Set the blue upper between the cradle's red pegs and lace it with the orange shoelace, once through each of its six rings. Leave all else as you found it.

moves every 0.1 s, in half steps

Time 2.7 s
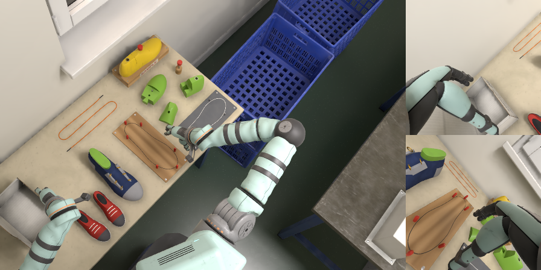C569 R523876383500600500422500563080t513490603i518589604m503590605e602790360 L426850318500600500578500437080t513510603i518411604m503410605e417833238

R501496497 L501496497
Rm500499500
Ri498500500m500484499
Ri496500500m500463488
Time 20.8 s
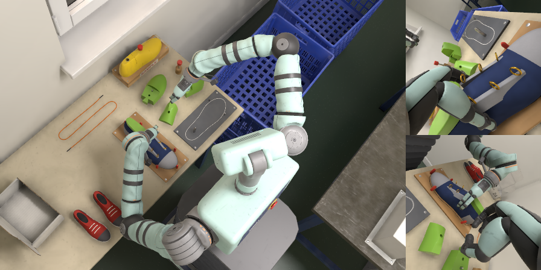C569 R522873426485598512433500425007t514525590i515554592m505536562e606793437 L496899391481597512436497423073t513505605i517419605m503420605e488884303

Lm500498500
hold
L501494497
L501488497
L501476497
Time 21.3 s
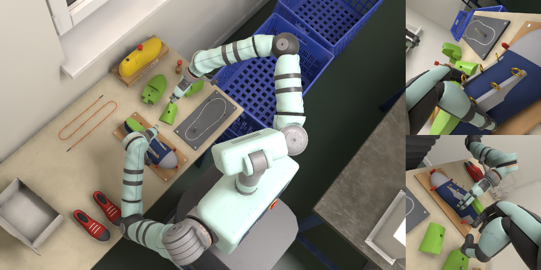C569 R522873426485598512433500425007t514525590i515554592m505536562e606793437 L496899391481597512436497423073t513504605i517417605m503418605e488884303

L501458497
L499444498
L500438500
L502438499e478474523
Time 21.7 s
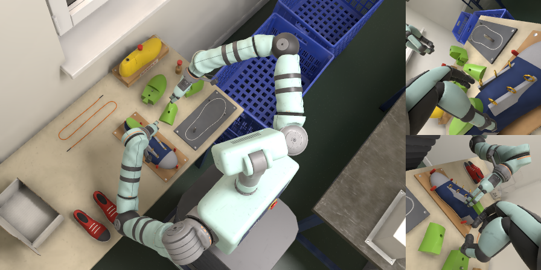C569 R522872426485598513433500425007t514525590i515554592m505536562e606793437 L496889391481597512436497423073t513504605i517417605m503418605e482879307

L501450497
L501466497
L501482497
hold
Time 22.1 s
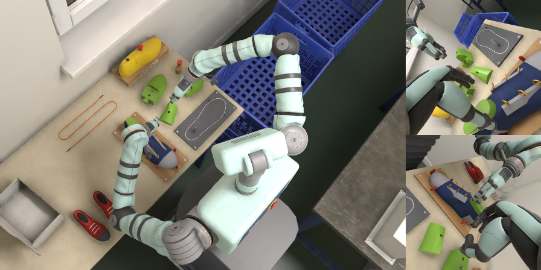C569 R523873426485598512433500425007t514525590i515554592m505536562e606793437 L496880391481597512436497423073t513504605i517417605m503418605e480875309

hold
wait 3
Lt500501500i500499500m500508499
Lt500503499i498496499m500528491
Lt500505499i496495499m501539475
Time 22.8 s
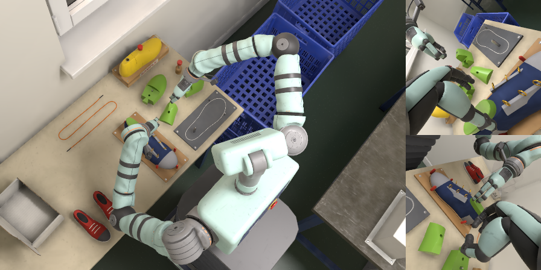C569 R522872426485598513433500425007t514525590i515554592m505536562e606793437 L496880391481597512436497423072t513505605i517417605m503423604e480875309

Lt500506499i496495499m502534465
Lm502518471
hold
Lm500502494
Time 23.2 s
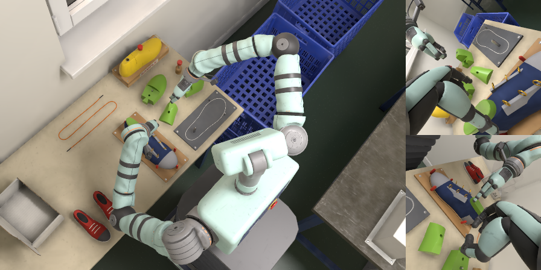C569 R522872426485598512433500425007t514525590i515554592m505536562e606793437 L496880391481597512436497423060t513510603i513412604m505463568e480875309

Lm500501495
hold
Lm500500497
hold
hold
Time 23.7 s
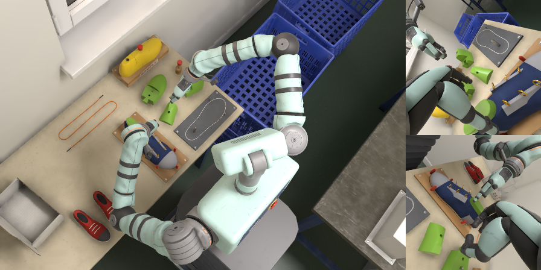C569 R522872426485598513433500425007t514525590i515554592m505536562e606793437 L496880391481597512436497423060t513511603i513412604m505463562e480875309

hold
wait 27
L487496496500492500500t500492502i500503501
L470496495501480497500t500489499i500508499
L451496492501466497500t500486493i500512493
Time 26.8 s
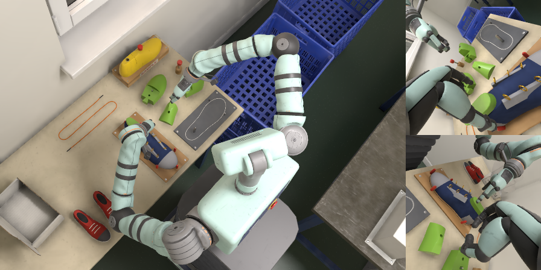C569 R523872426485598512433499425007t514525590i515554592m505536562e606793437 L492880391481598510445498417048t513502604i513419605m505463562e479875308

L432496490501454497500t500488488i500512489e497506481
L423496491503446496500t500490488i500510488e500506482
L418496489503442496500t500489492i500509492e496502484
L416496490503442496500t501489496i501510496e494500489
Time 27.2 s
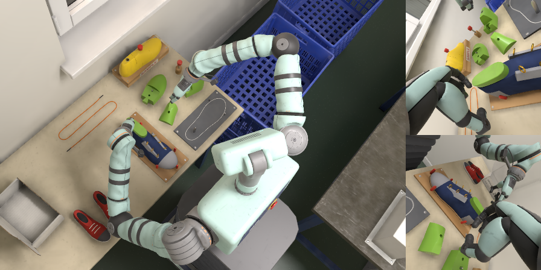C569 R522872426485598513433500425007t514525590i515554592m505536562e606793437 L474880389482598503483500401026t513487591i513434592m505463562e478876304

L418496489502442495500t501491499i501509499e494498497
L416496490500442496500t501490500i501511500e494494501
L416494490501442497500t500499499i500502499
L416494490503440496500t499505500i500501500
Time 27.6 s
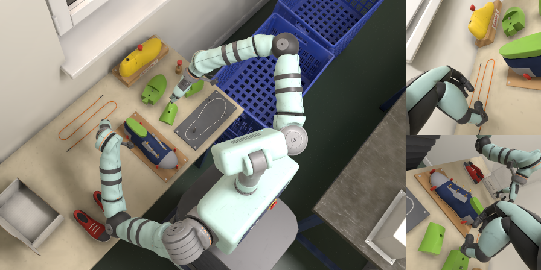C569 R522872426485598513433500425007t514525590i515554592m505536562e606793437 L457880387485599497522501402013t514479591i514443591m505463562e476875304

L418496489503442496500t500501500i500503500
L415496488501442497500t500498500
L418498489501444497500
L426508491502454499500t500496500
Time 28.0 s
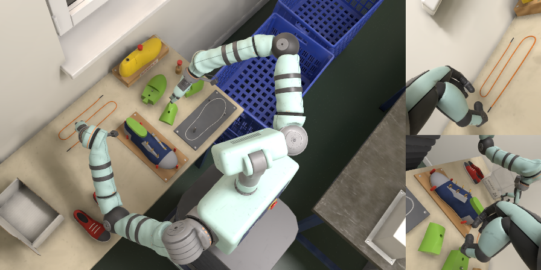C569 R522872426485598513433500425007t514525590i515554592m505536562e606793437 L437880385492599493565500424012t514479590i515446591m505463562e474872307

L437522492500466500500t501496500
L448540491500480500500t500498499i500503499
L455552492t501494497i502508497m500500498
L462558493501498502500t500500499i500501500m500500501
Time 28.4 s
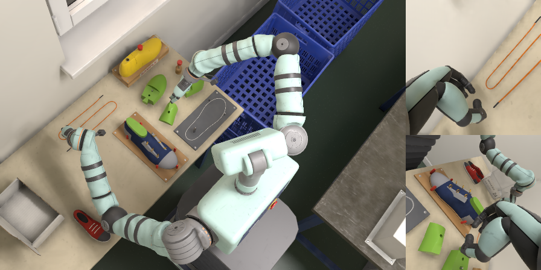C569 R522872426485598513433500425007t514525590i515554592m505536562e606793437 L425891383494599492574499432005t515474589i516450590m505463561e473870307

L465560493t500496499i500502499m500500499
L472558494t500501502i499496502m500500501
L482554496
L492548497
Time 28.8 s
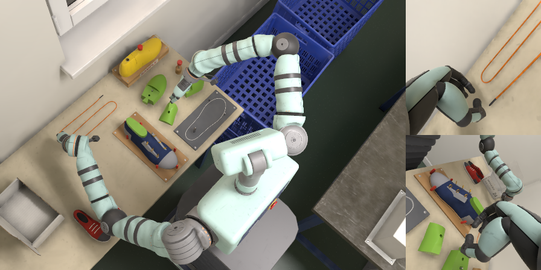C569 R522872426485598513433500425007t514525590i515554592m505536562e606793437 L420904382494599492574499433006t515474590i515447592m505464562e473871305

L499540498
L502528499i500499500
L501516497
L504506498
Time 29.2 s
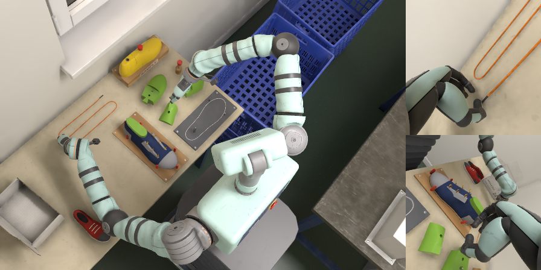C569 R522872426485598513433500425007t514525590i515554592m505536562e606793437 L419910382493599492574500433007t515475591i515446592m505463562e474872304

hold
L501498497
hold
L502498499
L507504505
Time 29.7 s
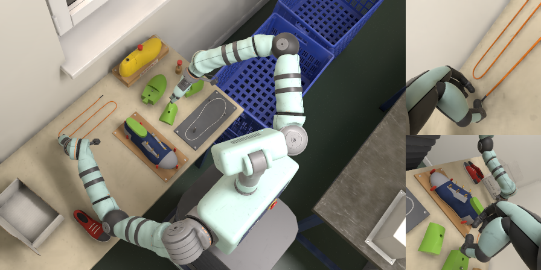C569 R522872426485598513433500425007t514525590i515554592m505536562e606793437 L420911383493599492574500433008t515475591i515446592m505463562e474872304

L511510512
L509514509501502502500
L506514503
hold
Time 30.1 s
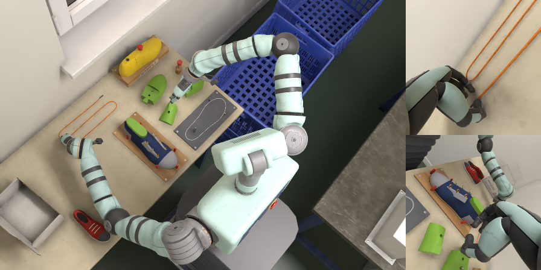C569 R522873426485598513433500425007t514525590i515554592m505536562e606793437 L421914385493599492573500432008t515475591i515446592m505463562e475873306

L502500499
R501496497
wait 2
L501502497
L501506497500498500500
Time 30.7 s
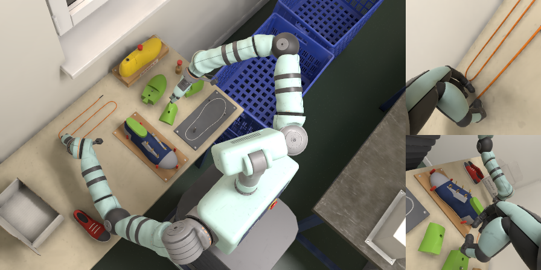C569 R522872426485598513433500425007t514525590i515554592m505536562e606793437 L421915385492599492573500432008t515475591i515446592m505463562e475873306

L502506499
L504508498
hold
L501496497
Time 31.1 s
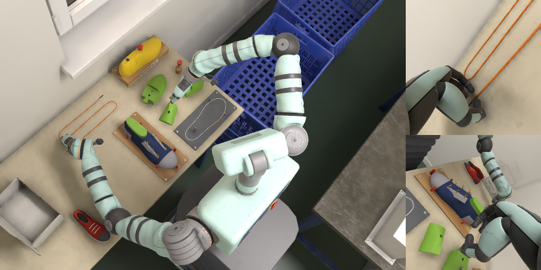C569 R523872426485598513433500425007t514525590i515554592m505536562e606793437 L421916385492599493574501433007t514474590i515446591m505463562e476873306

hold
hold
hold
Li499499501
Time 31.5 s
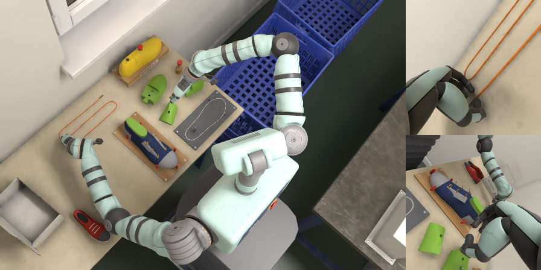C569 R522872426485598512433500425007t514525590i515554592m505536562e606793437 L421915385493599492574500433007t514475591i515446591m505464562e476873306

hold
Lt500496500i500504501
Lt500495500i500505500
Li501505500
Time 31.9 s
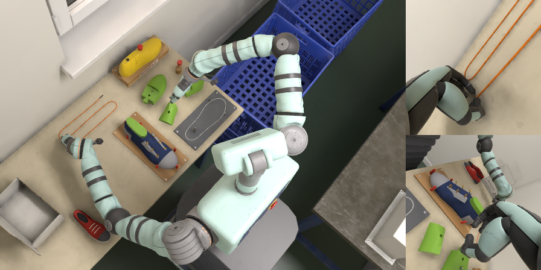C569 R522872426485598513433500425007t514525590i515554592m505536562e606793437 L421915385493599492574500433002t514472591i515450592m505464562e476873306

Li501505500
Lt500498500i500505500
Lt500498500i500505500
Lt500497500i500505500
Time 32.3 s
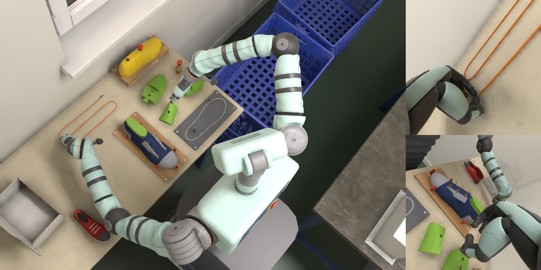C569 R522872426485598513433500425007t514525590i515554592m505536562e606793437 L421915385493599492574500433000t515469591i516455592m505464562e476873306

Lt500496500
L502500499t500496500i500503500
Lt501495497i501504497
Lt501489493i502510493m500500498
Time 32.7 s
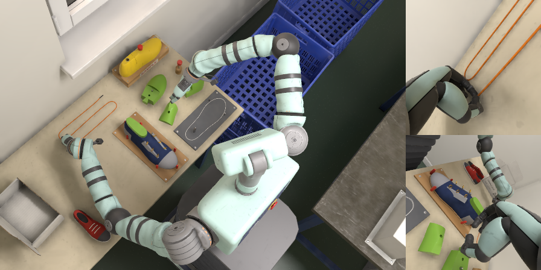C569 R523872426485598513433500425007t514525590i515554592m505536562e606793437 L421915385493599492574500433000t515467591i516457592m505464562e476873306

Lt503484489i504515489m500500497
hold
Lm500500497
hold
Lm500500497
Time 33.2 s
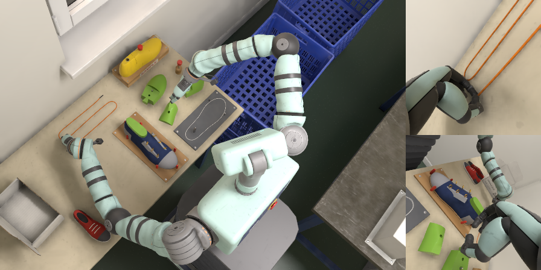C569 R522872426485598513433500425007t514525590i515554592m505536562e606793437 L421915385493599492574500433000t515467591i516457591m505463558e476873306

hold
Lm500500497
hold
Lm500500498
Lm500499498
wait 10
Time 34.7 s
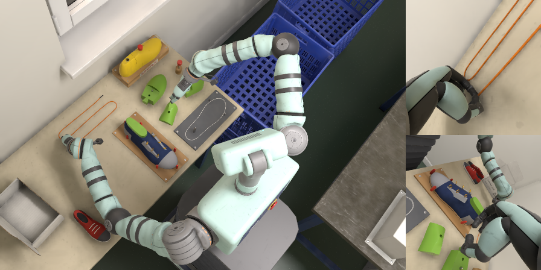C569 R522872426485598513433500425007t514525590i515554592m505536562e606793437 L421915385493599492574500433000t515467591i516457591m505462553e476873306

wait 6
R503496501
R510492511504504498500
R521484527508508498500
R532476544511512499500
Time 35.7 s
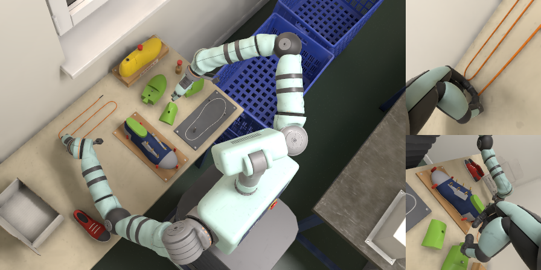C569 R524871428486598515432501427007t514525590i515554592m505536562e608791437 L421915385493599492574500433000t515467591i516457591m505462553e476873306

R545470556514516497500
R557464565514520497500
R567460571514526497500e563476483
R577460570512530498500e570480479
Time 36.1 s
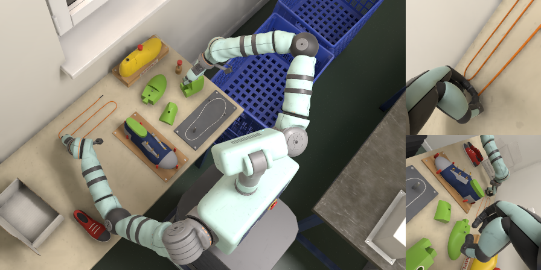C569 R537864444491596527421510440007t514525590i515554592m505536562e622787434 L421915385493599492574500433000t515467591i516457591m505462553e476873306

R581462564510532502500e584496479
R582472554506534503500e587516482
R575486540501534506500e584532483
R561502522494532510500e578552489
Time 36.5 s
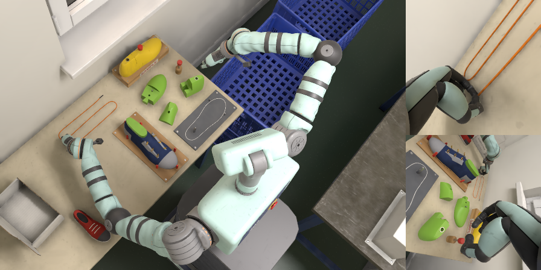C569 R553858456495594533409510459007t514525590i515554592m505536562e642790430 L421915385493599492574500433000t515467591i516457591m505462553e476873306

R540516504489528513500e566570497
R522530491486518512500e549590504
R498542474484506508500e524606515 Lt502485491i503513491m500500499
R471546457485498506500e499612523 Lt502484489i503515489
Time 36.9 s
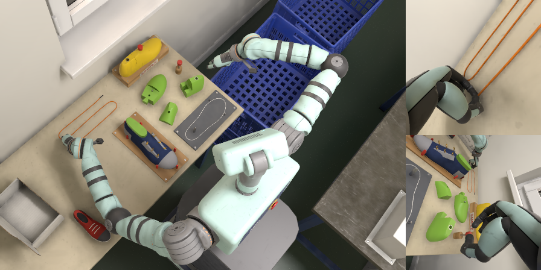C569 R559865455491597523403497475007t514525590i515554592m505536562e653810430 L422915385493599492574500433000t515467591i516457591m505462553e476873306

R442544440485490506500e473620530 Lt502485490i503513490
R418536425487482505500e444612536 Lt502484489i503515489
R407526413493476504500e424596535
R404512406497474504500
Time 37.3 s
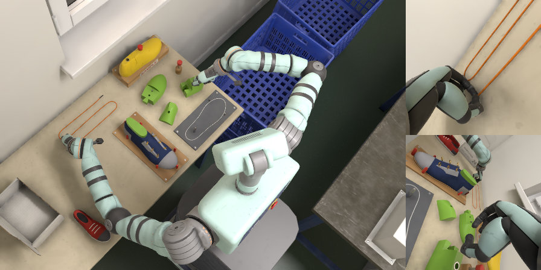C569 R543875439486598513407491464007t514525590i515554592m505536562e642834438 L421915385493599492574500433000t515467591i516457591m505462552e476873306

R409502403502472504500 Lt502485490i503513490
R417494406506472503500 Lt502484489i503515489
R430490413508474503500
R442486424508478503500
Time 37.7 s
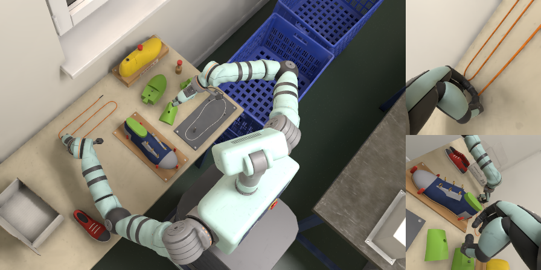C569 R524875419482597513417492445007t514525590i515554592m505536562e620845443 L422915385493599492574500433000t515467591i516457591m505462552e476873306

R456486437508482503500e430506509
R471490452508486503500e449498506
R483492468505492502500
R492494484
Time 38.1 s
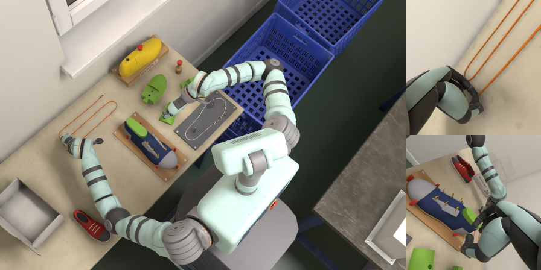C569 R517873409479596517423494436007t514525590i515554592m505536562e608845444 L421915385493599492574500433000t515467591i516457591m505462552e476873306

hold
hold
hold
L500496496
L500490496
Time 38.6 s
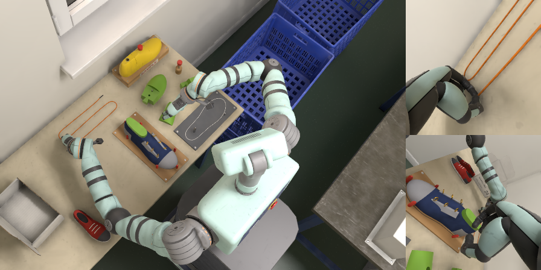C569 R516873408479596517423494436007t514525590i515554592m505536562e608845444 L421915385493599492574500433000t515467591i516457591m505462552e476873306

L501476497t502485491i503513491
L502464499t501490494i502509494
L507452496500504500500t501492495i502508495
L518444491499510503500
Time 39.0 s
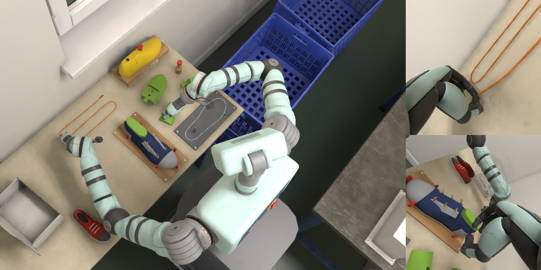C569 R516873408479596516423494436007t514525590i515554592m505536562e608845444 L422910385493599492574500432000t515467591i516457592m505462552e475873306

L537450481499522507500t501491495
L558458472498534510500t501489494i502510494
L572466465498542513500t502487492i503511492
L582472459497548515500t502486491i503512491
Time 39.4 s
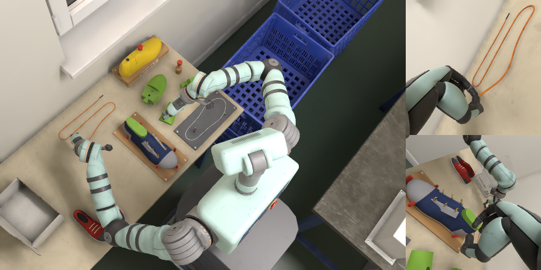C569 R516873408479596516423494436007t514525590i515554592m505536562e608845444 L433899379483598494555505417000t515468591i516458592m505462552e476877295

L586474457497552515500t502484490i503514490
L589474458496552513500t503483489i504515489
L587474459496552513500i504515488
L586474457496552513500
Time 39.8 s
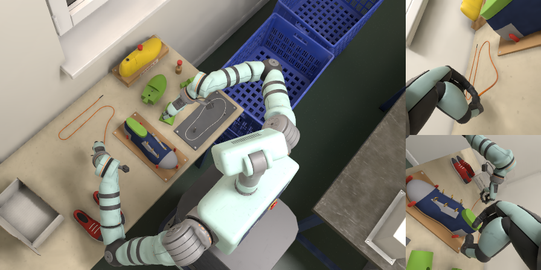C569 R516873408479596516423494436007t514525590i515554592m505536562e608845444 L452893371470595501518507402000t515467591i516458592m505462552e477879279

L588476461495552516500
L588480465497552515500
L593486474496552513500
L595492484496552513500
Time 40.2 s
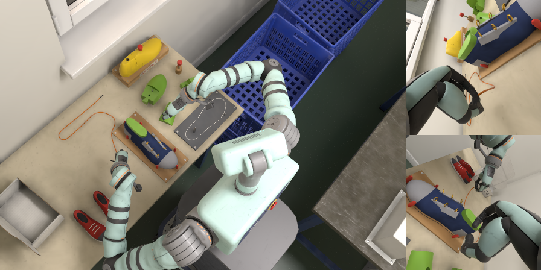C569 R516873408479596516423494436007t514525590i515554592m505536562e608845444 L468889364461592511483505402000t515467591i516458592m505462552e476877269

L596496490497552515500
R502498499500498500500 L597500495497552515500
L597500499496552513500
L595500505496554513500e497504533
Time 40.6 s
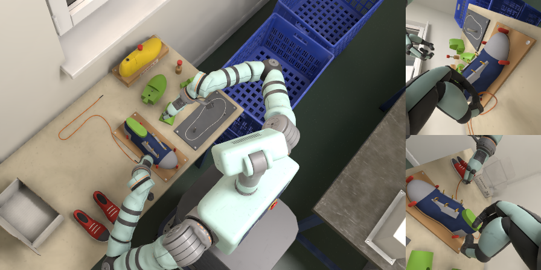C569 R516873408479596516424494435007t514525590i515554592m505536562e608845444 L489889363457587525447497416000t515467591i516458592m505462552e476876270

L590504516497552515500
L586510527496548513500
L574520534497540511500
R503500496 L561530534499528507500
